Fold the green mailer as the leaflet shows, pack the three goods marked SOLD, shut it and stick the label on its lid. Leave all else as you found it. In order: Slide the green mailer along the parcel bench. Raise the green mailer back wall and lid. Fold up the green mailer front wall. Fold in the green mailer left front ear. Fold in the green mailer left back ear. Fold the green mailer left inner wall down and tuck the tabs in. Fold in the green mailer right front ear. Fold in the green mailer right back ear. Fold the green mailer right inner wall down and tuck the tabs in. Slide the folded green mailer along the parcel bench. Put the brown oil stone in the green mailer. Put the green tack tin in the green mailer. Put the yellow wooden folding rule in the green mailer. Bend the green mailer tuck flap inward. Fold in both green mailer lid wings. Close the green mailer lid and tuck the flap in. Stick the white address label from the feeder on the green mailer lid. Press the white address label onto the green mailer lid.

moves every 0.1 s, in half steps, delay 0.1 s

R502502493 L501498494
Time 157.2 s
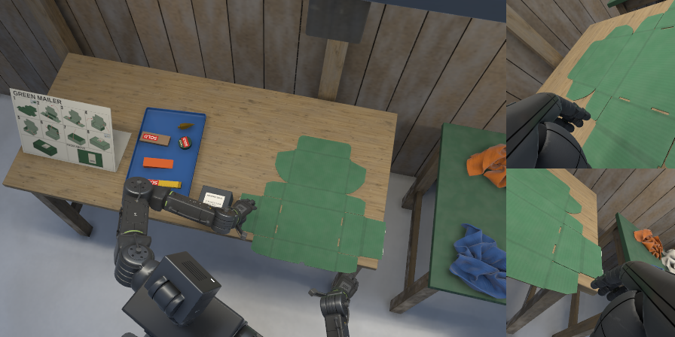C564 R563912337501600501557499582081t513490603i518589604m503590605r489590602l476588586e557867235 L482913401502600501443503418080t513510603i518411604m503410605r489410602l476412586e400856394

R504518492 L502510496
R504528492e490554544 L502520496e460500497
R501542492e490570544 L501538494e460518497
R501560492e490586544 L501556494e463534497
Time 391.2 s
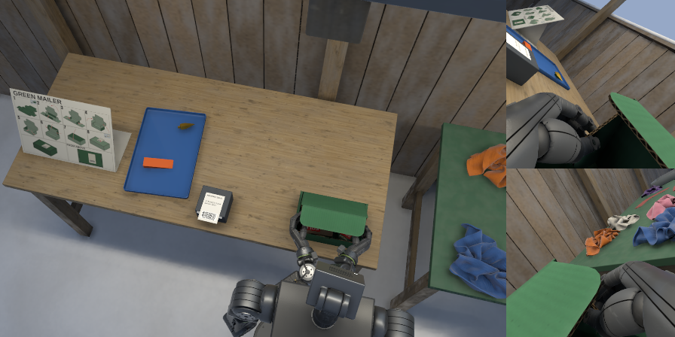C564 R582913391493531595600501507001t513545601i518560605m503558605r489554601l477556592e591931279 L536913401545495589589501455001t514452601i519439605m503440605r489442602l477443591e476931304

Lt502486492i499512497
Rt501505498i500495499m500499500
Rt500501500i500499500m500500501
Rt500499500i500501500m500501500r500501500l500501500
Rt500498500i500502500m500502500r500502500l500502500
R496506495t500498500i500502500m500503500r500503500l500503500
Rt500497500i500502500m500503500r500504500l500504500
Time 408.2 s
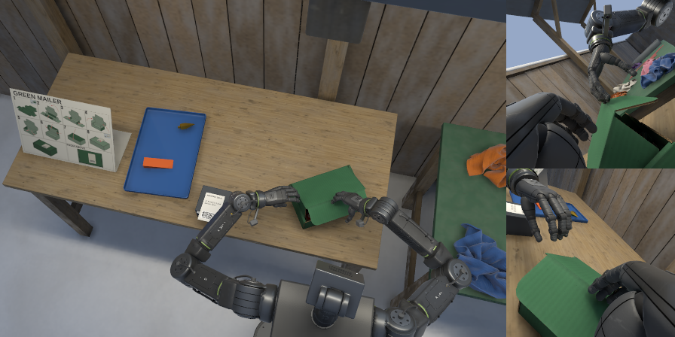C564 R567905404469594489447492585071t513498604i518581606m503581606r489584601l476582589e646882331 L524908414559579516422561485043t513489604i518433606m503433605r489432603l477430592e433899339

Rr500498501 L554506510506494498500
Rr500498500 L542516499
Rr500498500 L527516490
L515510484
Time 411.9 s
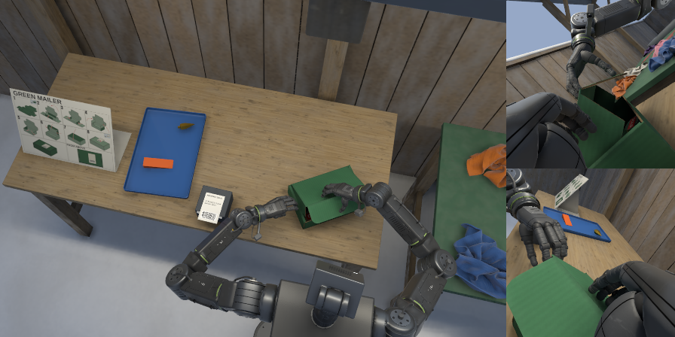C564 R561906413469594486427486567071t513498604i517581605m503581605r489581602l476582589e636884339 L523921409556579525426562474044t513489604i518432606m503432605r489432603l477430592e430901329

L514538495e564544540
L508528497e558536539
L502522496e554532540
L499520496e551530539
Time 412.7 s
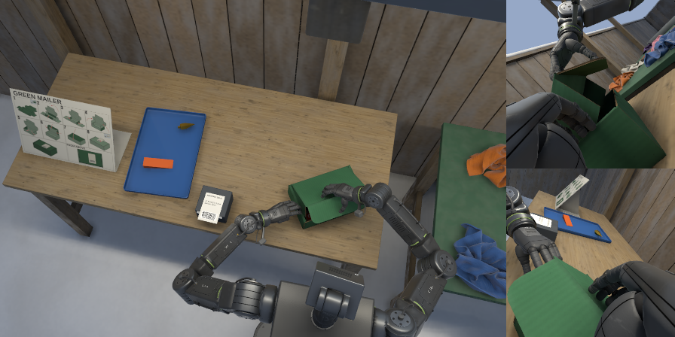C564 R560906412469594486427486567071t513498604i517581605m503581606r489581602l476582589e636884339 L525930408557578526426562474048t513489604i518428606m504427605r489432603l477430592e434907328

Lm500508501
Ri500500501 Li499507499m500509501
Li499508499m499510501
Ri500500501
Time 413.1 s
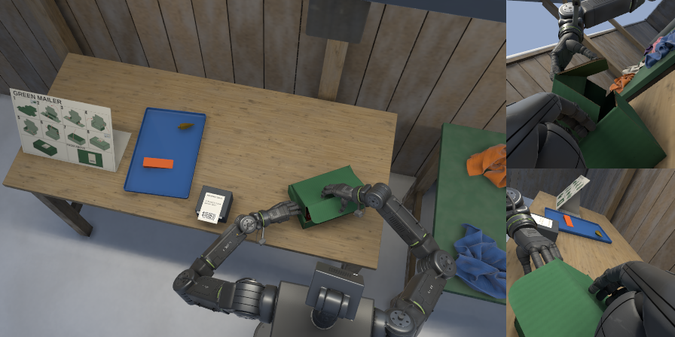C564 R560906412469594486427486567071t513498604i517581605m503581606r489581602l476582589e636884339 L526930408558577526427563474047t512489604i518429605m504428605r489432603l477430592e435907327

Li500508500m500511501
R478486477 Li500508500
R480486480 Li500509500m500512501
R482486479 Lm500512500
R481486477 Lm500513500
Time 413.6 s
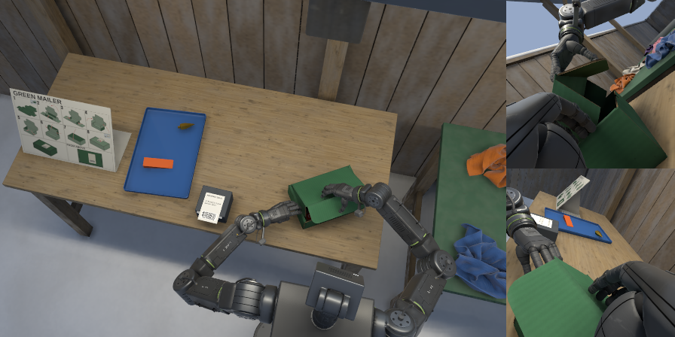C564 R560906413469594486427486567071t513498604i518581606m503581606r489581602l476582589e636884340 L526929408558577527427563474046t512489604i517431605m503429606r489432603l477430592e435907327

Li501509499
Lm500513499
Lm500514499
hold
R477486475507490502500t500507501i500495500m500495500r500495500l500495502 Li500509499m500514499
R475488476508492504500t500513501i500490500m500489500r500489500l500490503
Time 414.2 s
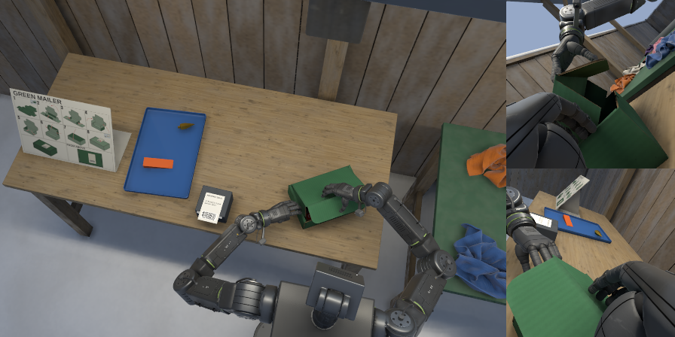C564 R561906413469594486427486567071t513498604i518581606m503581606r489581602l476581589e636884340 L526929408558577527427564474045t512489604i518432605m503430606r489432603l477430592e435907328

R476490478512494509500t500512500i500501500m500492500r500488500l500490502 Lm500515498
R476492478515496514500t500505500i500500501m500501499r500499500l501500500
R475494479520498517500t499501500i500501500l500504499 Lm500516498
R472494479523500521500t499505500i500493500m500499500r500502500l500502500
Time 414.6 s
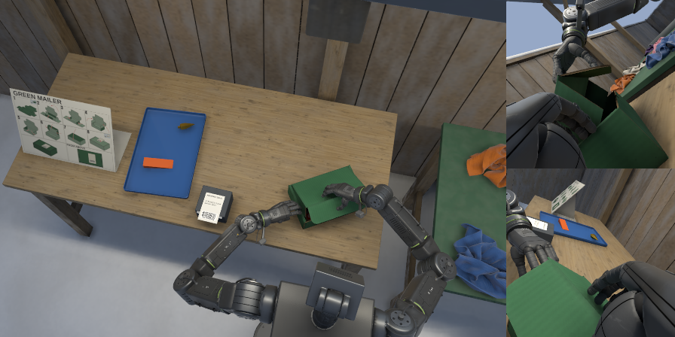C564 R561907414464593490429480568056t514508605i518578606m503576605r489572602l477574592e636886338 L526929408558577527427564474045t512489604i517432605m503430605r489432603l477430592e435907328

R473494480524502522500t500507499i500493499m500496500r500497500l500496500 L498518497m500516498
R474494482521502522500t500509499
R474492482517500517500t500510499i500494500m500495500r500495500l500496500
Ri500495500m500495500r500495500l500496500 Lm500517498
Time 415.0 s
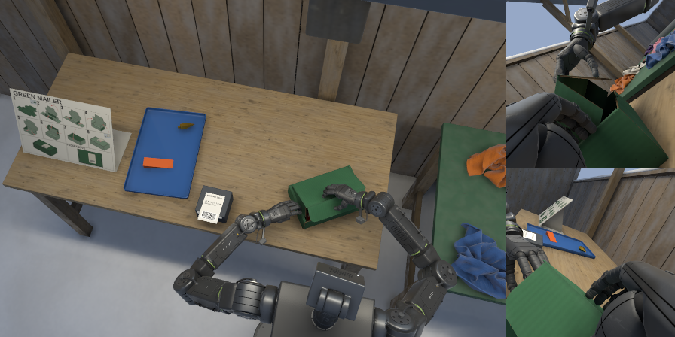C564 R559908414453588501436466568047t513512604i518571605m503573605r489571602l477572591e638891333 L526929408558577527427564474045t512489604i517432605m503431605r489432603l477430592e435907328

Rt500505500r500495500l500495500 Li501509500
Rt499505500i500496500m500496500r500495500l500495500
Ri500496500 Lm500517497
R477484479t499506499i500496500m500497500r500499500l500497500 L496506501500498500500
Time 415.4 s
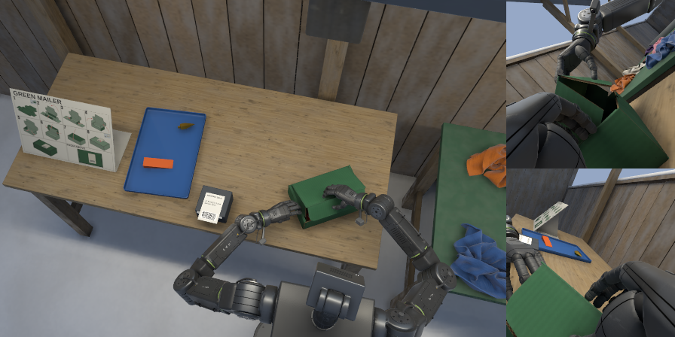C564 R559909415451587503438462568040t514515605i518568605m503568605r489566603l477566591e638893332 L526929408558577527427564474044t512489604i518433606m503431606r489432603l477430592e435907328

Rt499507499i500496500m500497500r500499500 Lm500518496
Rl500498500 L497506500
Rt499507499i500496500m500497500l500498500 Li500505499
Rr500498499 Lm500513497
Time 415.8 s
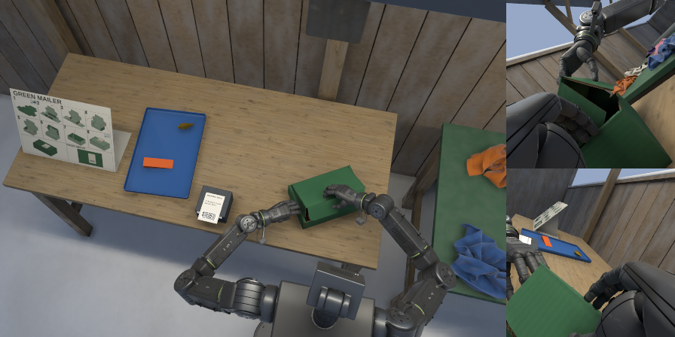C564 R559909415451587503438462569037t514517604i518566606m504567605r489565603l477563591e638893332 L526928409559576527428565474040t512489604i518436606m503435605r489432603l477430592e435908327

R477482475504492499500i500495499m500497499 Li500503499m501512497
R477482472502488493500t498505499i500496499l500499500 Li500502499
R476480471500488490500t498503500i500497500 L493510498i500501499m501511497
R475482473506492498500t498501500i500499500m500498500
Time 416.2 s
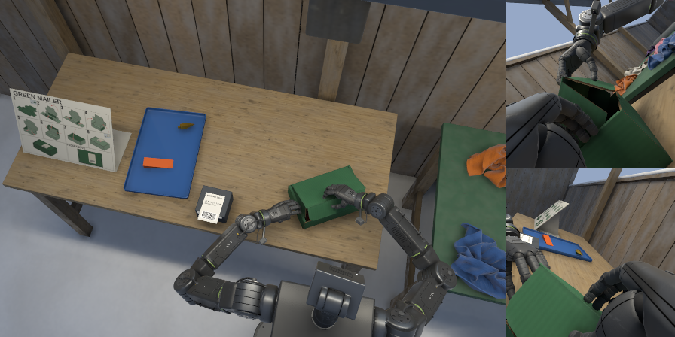C564 R559909415452588502436464568033t514519604i518564605m503566605r489563602l477562591e638893332 L526928409559576527428564474040t513489604i518436605m504435605r489432603l477430592e435908327

R475486476513496508500t498500500m500499500 Li499500500m500510497
R475490479519500519500t498499500r500501501 Li499499501
R471490481523500521500t499500500
R471490484523502521500t499498500m500499500l500503500 Li500499501m500510498
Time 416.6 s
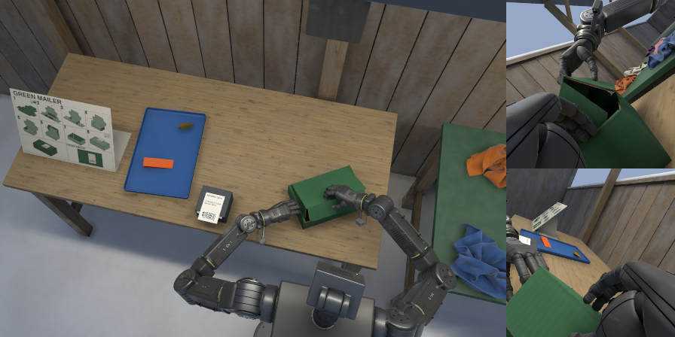C564 R559909415449586506439459568035t513517604i518564605m503565605r489564602l477562591e638894331 L526929409558577527428564474041t513489604i518435605m503434605r489432603l477430592e435908327

R472490486519500516500t499494500i500504500m500503500r500504500l500506500 Li500498500
R472488489512498509500t499494500 Lm500509498
Rt499495500l500504500 Li500498500
Rl500503500 Lm500509498
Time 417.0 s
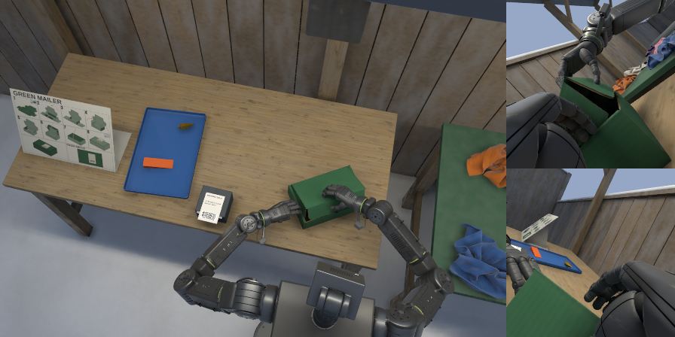C564 R557910416443581513444451567045t514510605i518567605m503567605r489567602l477567592e637898328 L526929409558577527428564474042t513489604i517434605m503434605r489432603l477430592e435908327

Rt497500499
R480482480 L496502498500498500500m500508499
Rt497502500
Rt496503500
L495504496
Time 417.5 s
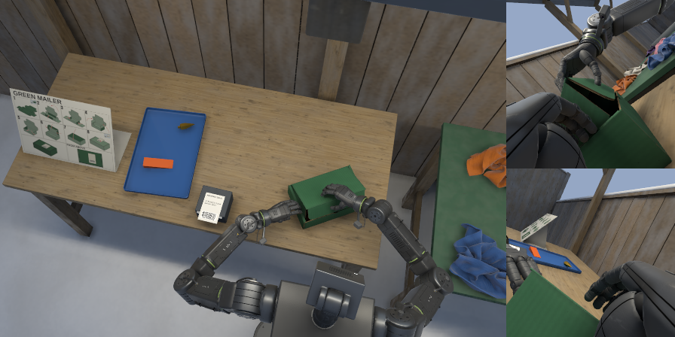C564 R557910417443581513445451567047t514508604i518568605m503567605r489568602l477569592e637898328 L526928409559576527428564474042t513489604i517433606m503435605r489432603l477430592e435908327

Rt496504500 Lm500506499
Rt495504500 Lm500505499
R478480474507494502500t495505500 Lm501504499
R477478472510494503500 L495504496501500502500
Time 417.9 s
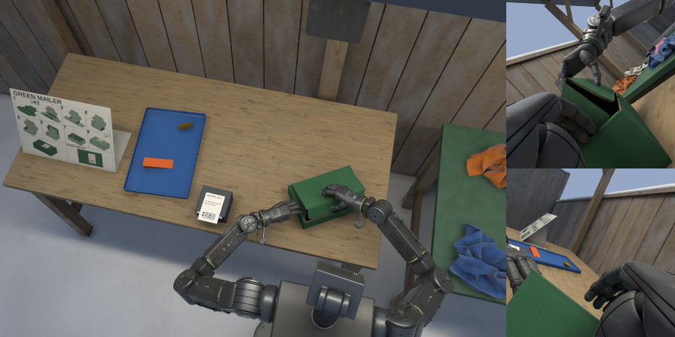C564 R557910417443581513445451567046t514509604i518568605m503567605r489568602l477569592e637898328 L526928409559576527428564474042t513489604i517433606m503435605r489432603l477430592e435908327

R475478476507494500500t495505500 Lm501503499
R474480482504492495500 L495504496
R475480483
Lm500501500
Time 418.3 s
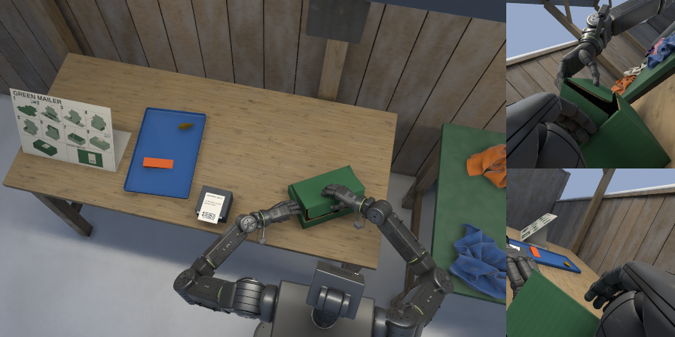C564 R557910417444582512444451567044t512511605i518568605m503567605r489568602l477569592e637898328 L526929409558577527428564475041t513489604i517433606m504437604r489432603l477430592e435908327

R477480479504492499500 Lm500498501
hold
Lm500497501
hold
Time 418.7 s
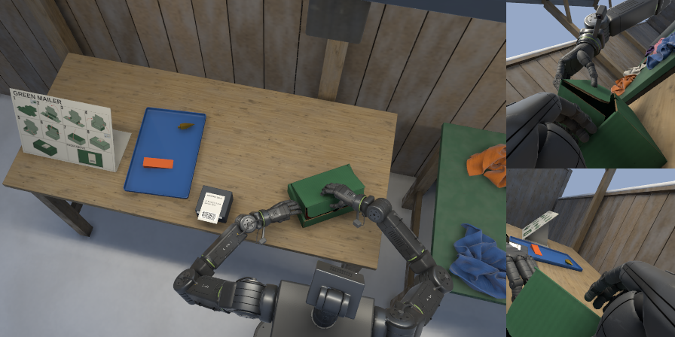C564 R557910417445582511444453568043t511512605i518568605m503567605r489568602l477569592e636897330 L526929409558577527428564475042t513489604i517433606m504435605r489432603l477430592e435908327

Rt499502499 Lm500497500
L496502498
L494500499498498504500m499497500
Rt499501500 L494502502498498507500
L494508499498498507500
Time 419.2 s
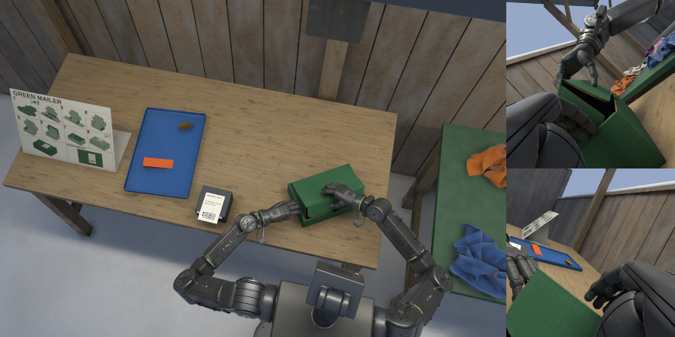C564 R557910417445582511443453568042t511512604i518568605m503567605r489568602l477569592e636897330 L526929409558577527427564474043t513489604i517433606m504433605r489432603l477430592e435907328

R477480475505490496500t500500501 L496514498m500501500
R475480479503486490500 L496516495
R474480482501484487500 L498516497
R474484485
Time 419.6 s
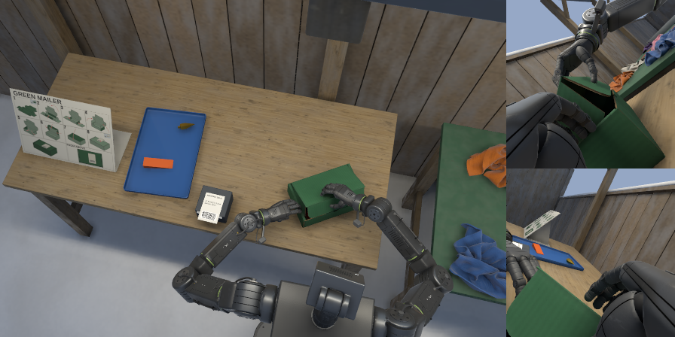C564 R557910417446584510442454567043t512512605i518568605m503567605r489568602l477569592e636897330 L525929409556579526426562473046t513489604i518430606m503429605r489432603l477430592e434906329

R474486482504488495500 Li500504499m501506500
R476490481510490500500 Li500505499m501507500
R478494477515492504500t498501499 Li500506499m501508500
R481498471522494509500 Li500506500m500509500
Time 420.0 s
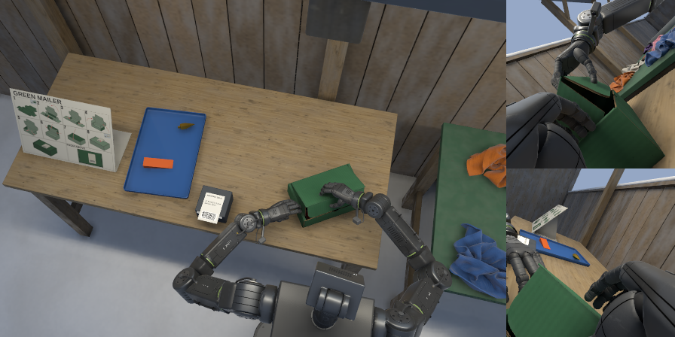C564 R556910418450586507437458566044t513511605i518568605m503567605r489568602l477569592e635895333 L525929410557578526426562474047t513489604i518429605m503428605r489432603l477430592e435907328

R485502469525496511500 Li500507500m500510500
R488508469528498514500
R489510468530498518500 Li499507500m500511500
R490512470533498518500t498501500 Li499508500m500511500
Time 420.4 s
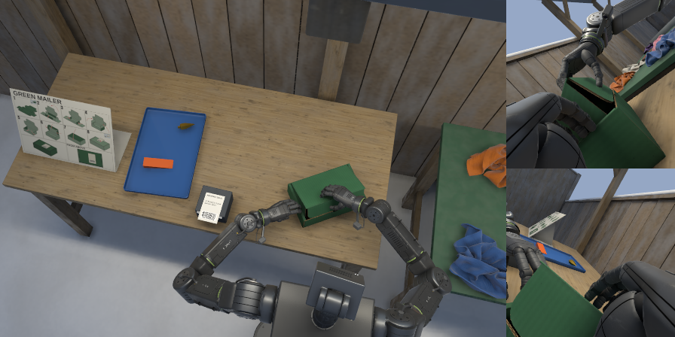C564 R557913417446583515440449562044t513511604i518568605m503568605r489568602l477569592e636899328 L525929410557578526427562474047t512489604i518430605m504429605r489432603l477430592e435907329

R490510473529498516500 Lm500512500
R488506477t497502500i500496500m500497500
R486500481511498505500i500493500m500495500 Li500508500m500512499
Ri500491500m500492500r501496499 Lm500513499
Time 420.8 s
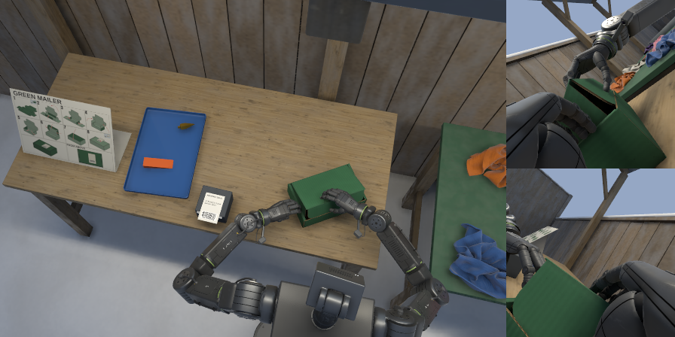C564 R558916415439574527446436555051t514510604i518574605m503573605r489571602l477569592e634906321 L525929410557578527427563474045t512489604i517432605m503430606r489432603l477430592e435907329

Ri500488500m501490500
Ri500487500m501489499r501494499
Rt496503500i500486500m501488499 Lm501513498
R484482485i500485500m501487499r500493500
R482470486t495504500i500484499m501486498 Lm500514497
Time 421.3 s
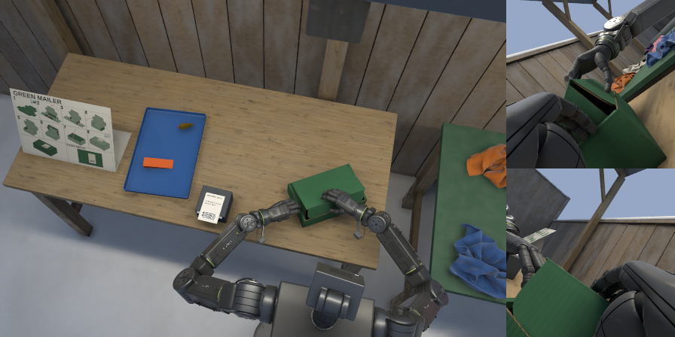C564 R558916415438574528447435554051t514510604i517574605m503573606r490571602l477569592e634907321 L526929410557578527427563474045t512489604i517432606m503431606r489432603l477430592e435907329

R482466489i500483499m501486498r500493500 Lm500514497
R483468490t496506500i501485498m501488498 Li500507499
R482476493t497507500r500501500 Lm500515497
R482482496t497508500r500504500
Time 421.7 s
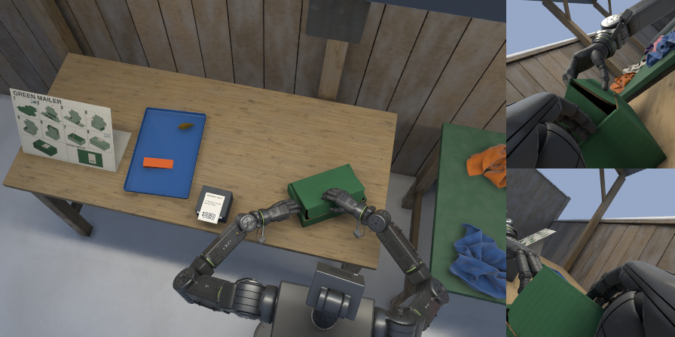C564 R557914415439574528447435555044t512508605i517565605m504564605r489564602l477569592e635906322 L525929410557578527427563474045t512489604i518432606m503431606r489432603l477430592e435907329

R482486493t498509500i500494499m500497499
R484490492t498509499i500496499m500500499
R486496488t499509499i499498500m499501500 Lm500515496
R487498485t499509499i499499500m499503500
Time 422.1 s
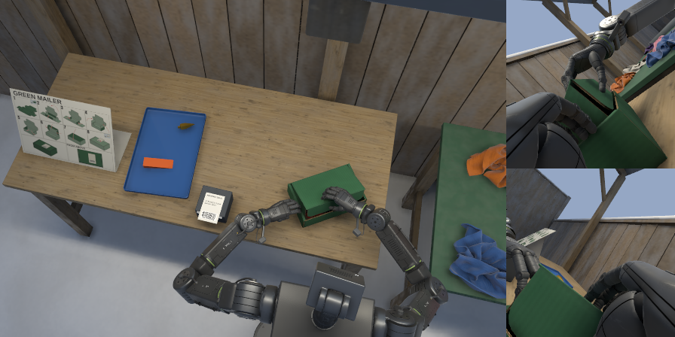C564 R557914417439574527447436555039t511509605i519561604m504561604r489568602l477569592e634906323 L526929410557578527427563474044t512489604i517433605m503431606r489432603l477430592e435907329

R487500482i499500501m499503501 Lm500515496
R486500481t499508499i499500501m500503501
R486498481i499500500m500503501 Li501505500m501515497
R486496481t499506499i499499500
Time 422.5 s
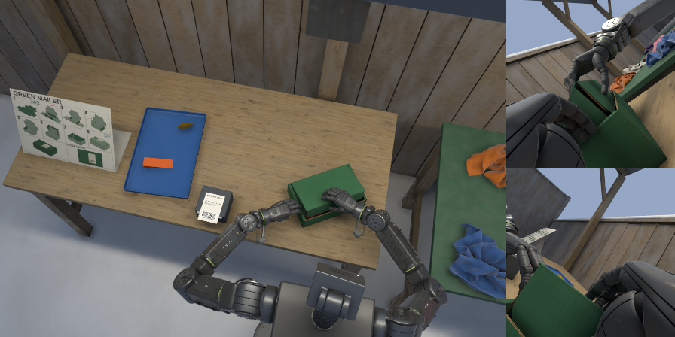C564 R557916416439574528447435555040t512512605i518565605m503565605r489568602l477569592e633907322 L526929410557578527427563474043t512489604i517433605m503432605r489432603l477430592e435907329

R485492483i499499499m500502500
Rt500505499i500499500
Rt500504499
hold
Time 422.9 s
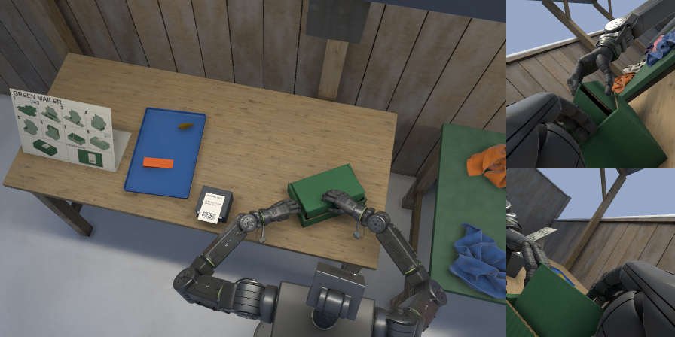C564 R557918415439574528447435555041t512513604i517567605m503568605r489568602l477569592e633907321 L526929410557578527427563474044t512489604i518433605m504432605r489432603l477430592e435907329

Rt500503500i500498500 Lm500516497
Rt500503500 Li500505500
R483484487504496499500t499498500i500503500m500504500r500505500l500505500
R482482489503496498500t499491500i500510500m500512500r500510500l500507500 Li500504500
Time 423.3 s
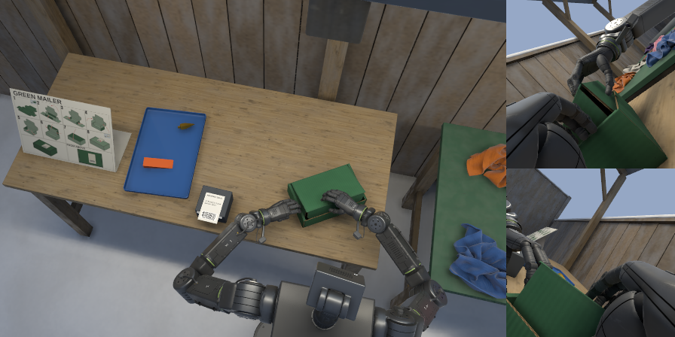C564 R558918415439574528447435555042t513513604i517567605m503568605r489568602l477569592e633907321 L526929410557578527427563474044t512489604i518433605m503432605r489432603l477430592e435907329

R482480489501494494500t499483500i500517500m500517500r500515500l500510498 L498518497
R483478487496492488500t499482500m500511500r500510500 Lm500516496
R488480484491490482500i500506499r500506500l500506497 Lm500517496
R490482483491490477500t501497500
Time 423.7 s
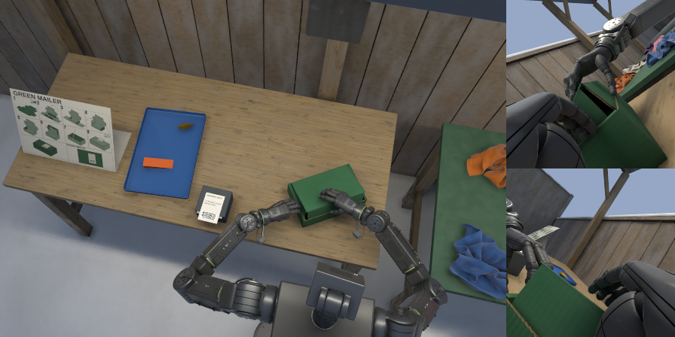C564 R557917415440576526444438555073t512497605i518583605m503583605r489582602l477580590e634906322 L526929410557578527427563474044t512489604i518433605m503431605r489432603l477430592e435907329

R491486482492492479500t501502500i500499500
R490488480494492482500
R491492477498492484500
R489498475502492486500
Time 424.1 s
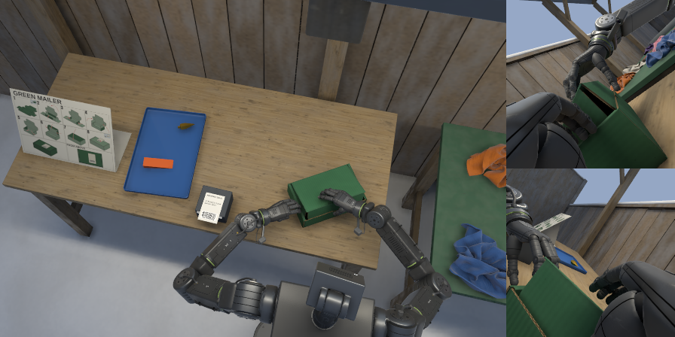C564 R558918415449584518436449557076t512495604i518583605m503584605r489583602l477580590e636901326 L526929410557578527427563474044t512489604i518433605m503431605r489432603l477430592e435907329

R491502474505492486500
R491510474508492484500 Lm500518496
R491518474510492483500m500498500
R494522475510492480500i500497501
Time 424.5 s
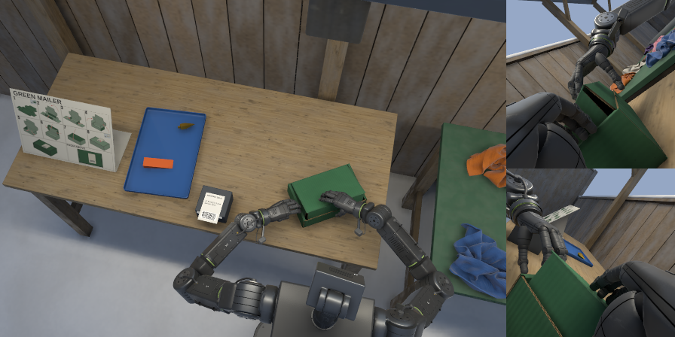C564 R560920413456588517431454556077t513495604i518585605m503585605r489583602l477580590e637900326 L526929410557578527427563474044t512489604i518433605m503431605r489432603l477430592e435907329

R493522478510492483500i500496501
R490518480509494486500 Li500503499
R487514482509494488500i500495501m500496501
R487510485
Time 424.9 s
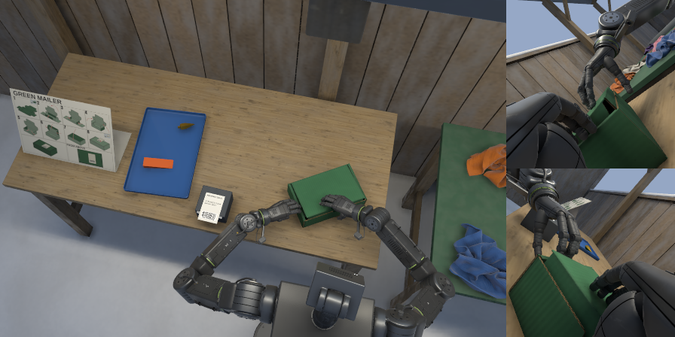C564 R561925412464591520426459553077t513495604i518585605m503585605r489583602l477580590e638900325 L526929410557578527427563474044t512489604i518433605m503431605r489432603l477430592e435907329

R487506485506496495500
Ri500495501m500494501
Ri500493501 Li501502501m502518496
Ri499491502m499491502 L496518498
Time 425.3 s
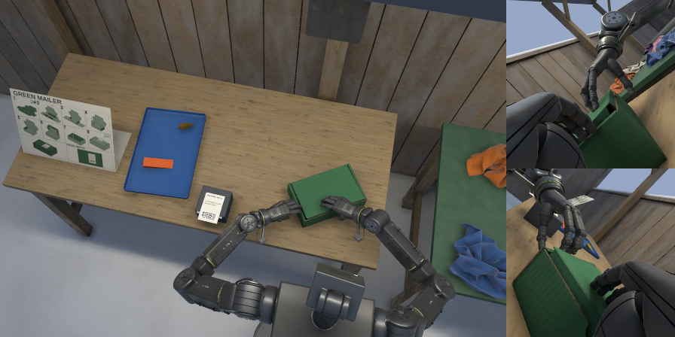C564 R562927412467591524425459552080t513495604i518587604m504588604r489583602l477581589e638901324 L526929409557578527427563474043t512489604i517434605m502432605r489432603l477430592e435907329

Ri499490502m499490502
Rm499489502
Ri499489502m498488502 Li500501500
Rm498487502 Lm501513497
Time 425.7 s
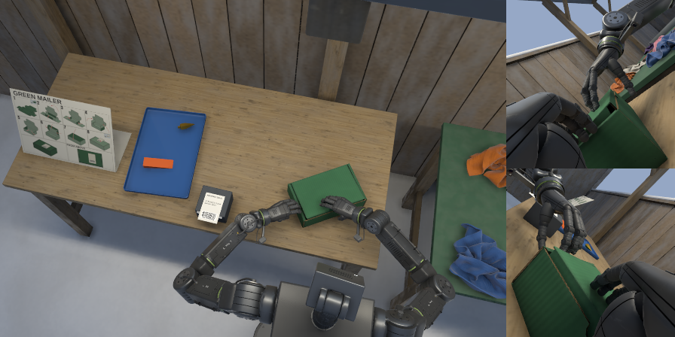C564 R562927412466591524425458552079t513495604i518587604m504588604r489584602l477581589e638901324 L526929410557578527427563474042t512489604i518433606m504435605r489432603l477430592e435907329

R482502486i499488503m498486502 Lm501512497
R482504486i499488503
R482508486i499487503m498485502 Lm500511498
R482510486 Li499501500
R482514486i499486502m498484502
Rm498483502 Lm501510498
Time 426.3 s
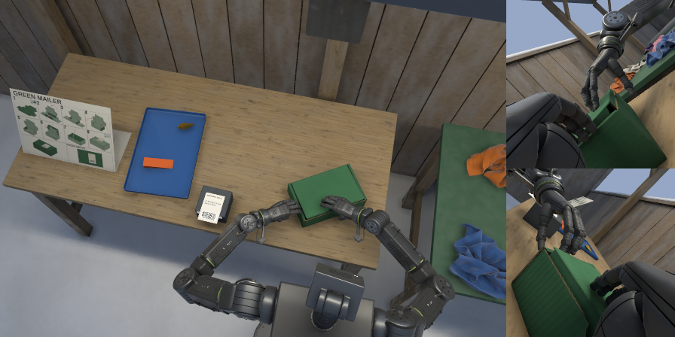C564 R562927412466591525425458551079t513495604i518586605m504587604r489584602l477582589e638901324 L526929409557578527427563474042t513489604i518433605m503434605r489432603l477430592e435907329

R483516487i499485502m498482502
Ri499484502m498481502
Ri499483502m498480502 Lm502510498
Rm498479502 Lm502509498
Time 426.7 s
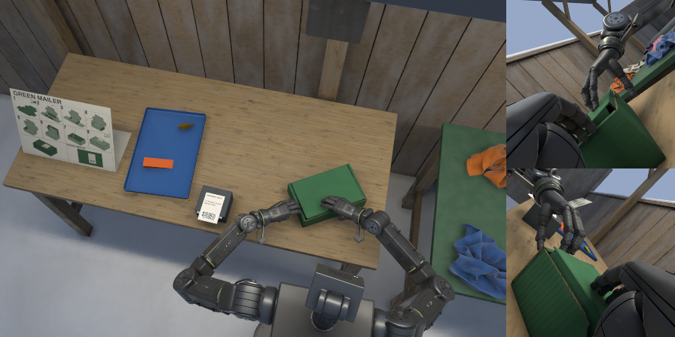C564 R562927412465590525426456551079t513495604i518586604m504588604r489584602l477582589e638902323 L526929409557578527427563474043t513489604i517432606m503434605r489432603l477430592e435907329

Ri499482502m498478501
R482516486494496492500i499481502m498477501
Rm498476501 Li501504499m499494501
Ri499481502 Li501506499m499491502
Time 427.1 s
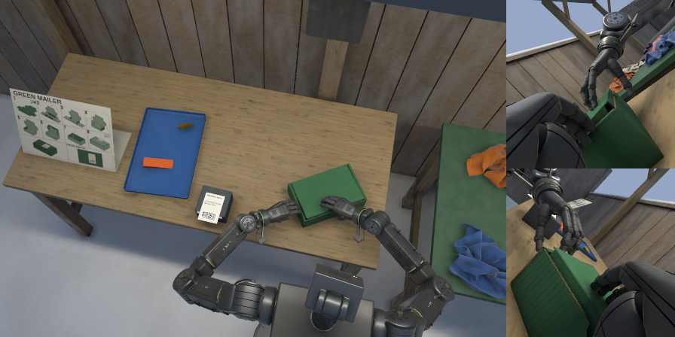C564 R562927412464590526426456551078t513495604i518585604m504587604r489584602l477582589e638902323 L525929409557578526426562474040t513489604i517429605m505442603r489432603l477430592e435907329

Rm498475501 Lm499491502
R483512487i499480502 Li501507500
R484504485i499480503m498474501 Li501508500
R484496485i499479503m498473501
